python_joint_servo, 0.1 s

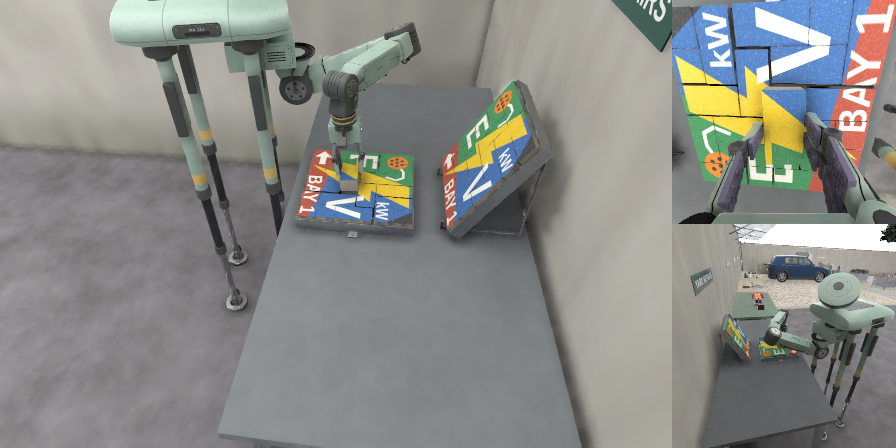R joints 8 111 74 123 68 94 -29, 345 -365 105, 9 -3 -100, -96 26 -10, 51. Torso joints 570. Base. Camera 187 -1343 858, 8 70 -71, 99 -13 -2
arm.servo_j([0.135, 1.944, 1.291, 2.149, 1.193, 1.633, -0.503])
arm.gripper.move(0.051)
torso.move(0.570)
base.move(0.000, 0.000, 0.000)

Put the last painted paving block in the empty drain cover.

arm.servo_j([0.161, 1.925, 1.286, 2.181, 1.249, 1.666, -0.556])
arm.gripper.move(0.041)
torso.move(0.571)
